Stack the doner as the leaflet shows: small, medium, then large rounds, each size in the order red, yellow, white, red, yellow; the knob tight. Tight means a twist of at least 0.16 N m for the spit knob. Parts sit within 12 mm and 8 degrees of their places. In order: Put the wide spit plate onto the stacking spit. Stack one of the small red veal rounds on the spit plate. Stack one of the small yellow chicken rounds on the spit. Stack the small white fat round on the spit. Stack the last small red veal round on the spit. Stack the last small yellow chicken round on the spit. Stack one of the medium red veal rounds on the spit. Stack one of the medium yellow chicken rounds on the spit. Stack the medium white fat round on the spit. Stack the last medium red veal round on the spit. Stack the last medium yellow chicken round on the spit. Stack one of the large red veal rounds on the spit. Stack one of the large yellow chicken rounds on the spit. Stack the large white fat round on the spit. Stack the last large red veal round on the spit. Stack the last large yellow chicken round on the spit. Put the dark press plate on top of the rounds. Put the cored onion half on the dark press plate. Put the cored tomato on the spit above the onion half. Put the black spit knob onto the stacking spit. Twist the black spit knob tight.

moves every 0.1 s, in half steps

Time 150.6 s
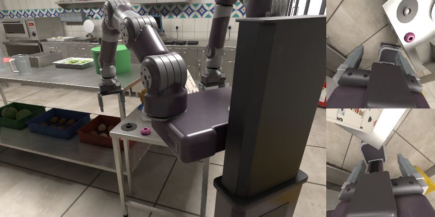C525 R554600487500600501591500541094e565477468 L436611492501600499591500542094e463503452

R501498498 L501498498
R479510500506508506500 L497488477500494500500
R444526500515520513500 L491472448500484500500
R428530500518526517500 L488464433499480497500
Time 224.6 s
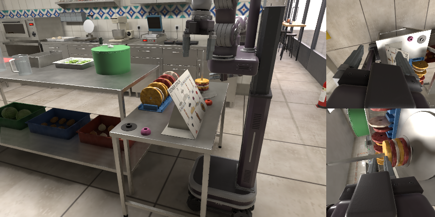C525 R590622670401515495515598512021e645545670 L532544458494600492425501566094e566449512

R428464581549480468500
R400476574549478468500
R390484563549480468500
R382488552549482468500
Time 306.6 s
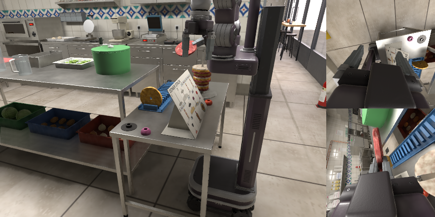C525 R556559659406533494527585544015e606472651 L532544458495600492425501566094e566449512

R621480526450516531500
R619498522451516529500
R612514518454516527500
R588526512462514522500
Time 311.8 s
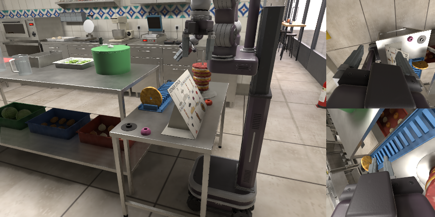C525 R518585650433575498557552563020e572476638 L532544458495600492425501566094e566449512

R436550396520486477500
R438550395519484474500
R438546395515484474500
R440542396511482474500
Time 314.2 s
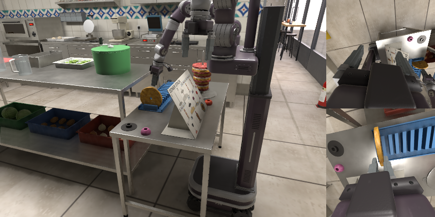C525 R481612590476597508533500594020e535500594 L531544458495600492425501566094e566449512

R492526502
R491532504
R492534502
R494530503
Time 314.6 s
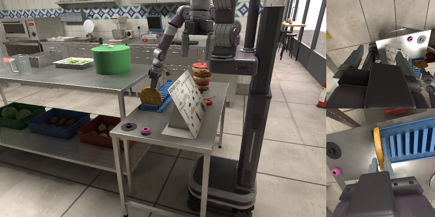C525 R479620591477597508533500594020e532507594 L531544458495600492425501566094e566449512

R496520502
R499510502
R502504501500500500480
hold
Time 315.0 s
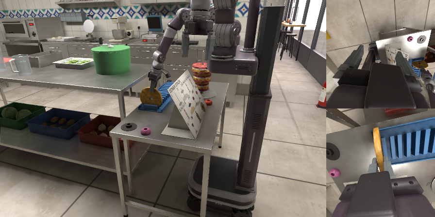C525 R478622591477597508533500594014e531510594 L531544458495600492425501566094e566449512

hold
hold
R501490503
R502458501
R506418501499500502500
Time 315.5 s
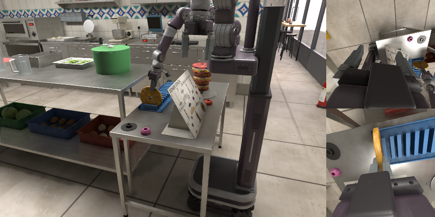C525 R478619591477597508533500594015e532507594 L531544458495600492425501566094e566449512

R531396502490502501500
R553392505483506502500
R557422521484512507500
R551458536488516516500
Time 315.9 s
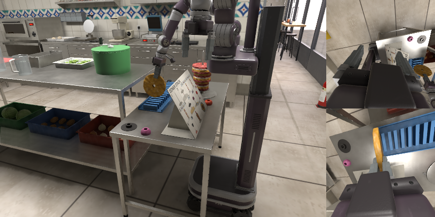C525 R487599592473596500537511592015e541486599 L532544458495600492425501566094e566449512

R548476541489516519500
R551474543488516521500e571480534 Le501500498
R564470558485518526500e597486544 Le501500498
R576466576485520530500e592480553
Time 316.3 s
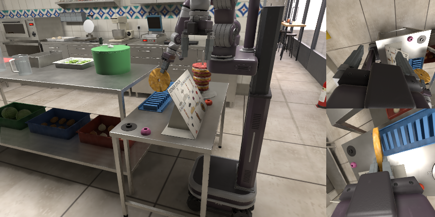C525 R498593603456589495545527585015e556481607 L531544458495600493425501566094e566449512

R581458591480520527500e572468563
R576450597474518524500
R572448595470514524500
R573444593468514523500
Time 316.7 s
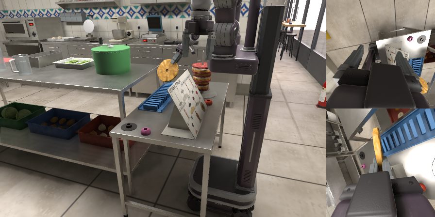C525 R515583623437576485546552572015e570474624 L532544458495600492425501566094e566448511

R578442589468516523500
R583440585469518526500
R591440578470520529500
R597440572470520529500
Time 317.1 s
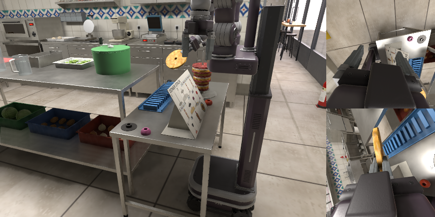C525 R531572639423560477541573554014e587470642 L532544458495600492425501566094e566448511

R604444565471522530500
R608452558472524528500
R614464554473524531500
R618474552473526531500
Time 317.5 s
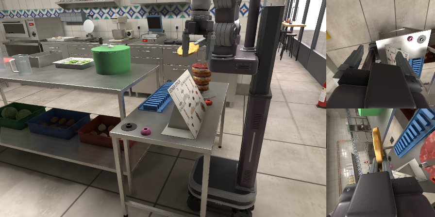C525 R558560653408534481528592527014e611473653 L532544458495600492425501566094e566448511

R619492550473528531500
R615510546474526529500
R595524536477522524500
R562532524484516516500
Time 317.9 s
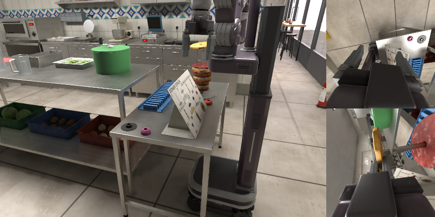C525 R581560661401513493512599506014e636487658 L532544458495600492425501566094e566448512

R530524513492510509500
hold
hold
hold
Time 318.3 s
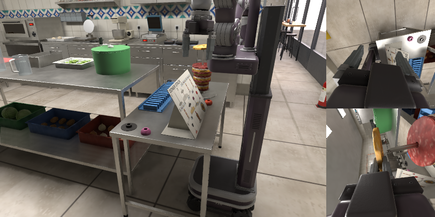C525 R587564664400507499507600500015e641492658 L532544458495600492425501566094e566448512

hold
hold
R499500502
R496500502
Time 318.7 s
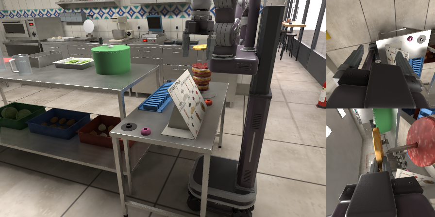C525 R587564664400507499507600500015e641492659 L532544458495600492425501566094e566448512

hold
hold
hold
R499502497
R499510495
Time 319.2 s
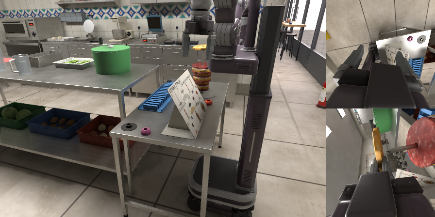C525 R587564664400507499507600500015e641492659 L532544458495600492425501566094e566448512

R498524496
R498538499499500502500
R498554499
R498566499
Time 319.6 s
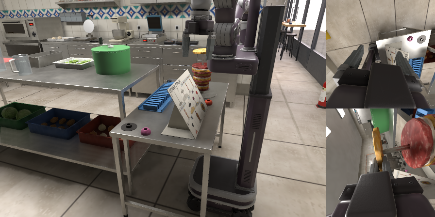C525 R587571664400507499507600500015e643501662 L532544458495600492425501566094e566448512

R498574499
R497576498
R497558498
R497538498500500500510
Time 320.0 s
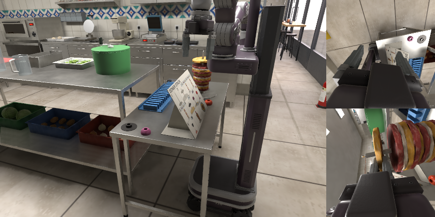C525 R587589664400506499506600500015e646517665 L532544458495600492425501566094e566448512

R498520499500500500506
R499508497
hold
hold
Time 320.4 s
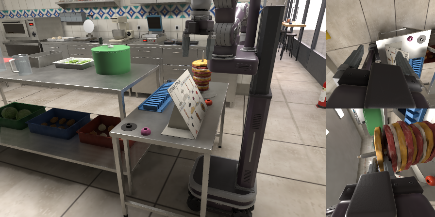C525 R587592663400506499506600500021e646520665 L532544458495600492425501566094e566448512

hold
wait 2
R525496501 L468522500505502496500
R554496503499502497500 L436546500510506494500
R560498516497512489500 L414564501511508493500
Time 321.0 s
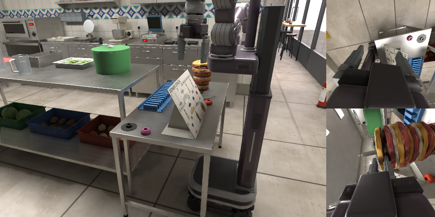C525 R593591664400507499507600499021e650519663 L526548459497600496426501568094e560450505

R554500531493524480500 L401576507510508494500
R531504543488532472500 L398582520505508499500
R508508551487536467500 L400582532501508503493
R497510554485538466500 L402582545496510507500
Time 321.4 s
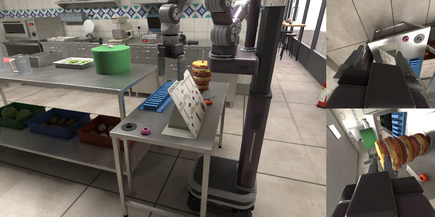C525 R600592672406527520525596489021e652509658 L505566462501600501430500572087e541459494

R493510552485540466500e456438493 L406580554493510512493
R494508550483540465500 L412578565492510518500
R497506545483538465500 L415576571491512523493
R499506541483538465500 L419574576489512526500
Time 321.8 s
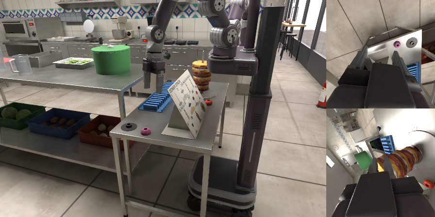C525 R599594683425552540541585468021e641496657 L486583475491599495436498577073e526468497

R499506538483538465500 L423574580490512529493
R502502533482538464500 L425574586494514531500
R503500527482534467500 L433570584496514530500
R503498515491522479500e450470499 L461544556497508521500
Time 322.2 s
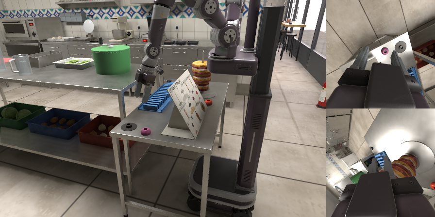C525 R599595691453574549549568445021e624484656 L470599492471595491445491583066e512480504

Re489488519 L486514524e486512513
Le497500501
Re510498534
R501498498500500500500 L503498499502500501500
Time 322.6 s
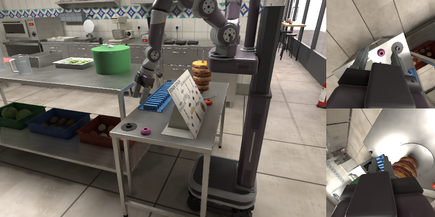C525 R599595692457575550549566442021e623482660 L469601495466594491447489584066e510481506

L500500500502500501494
R503498506494512490500 L482524524499504509500
R507498516486526476500 L460558560495508520500
R509492521481536468500 L451582580490508525500
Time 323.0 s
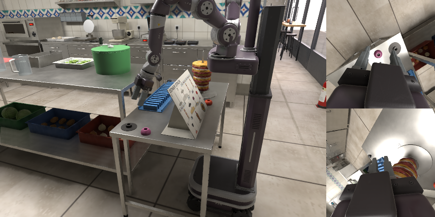C525 R600595693469581549548558435021e617479659 L465607501460591491450486585060e505488510

R510484519477538468500 L456588583486508524500
R513470517471538474500 L466590582482506524500
R522454515466536483500 L473590582478504522500
R519448511469528494500 L483572569481502517500
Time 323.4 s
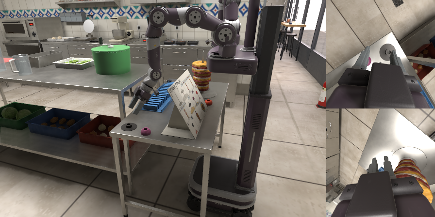C525 R603589697497593536535535413021e605470653 L456627518445582481455490589060e496511529

R522454506476518498500 L493548549486502513500
R521460500481512501500 L494536538488502509500
R517460498484510504500 L494534534491500508500
R515454495484512504500 L493536533491500508500
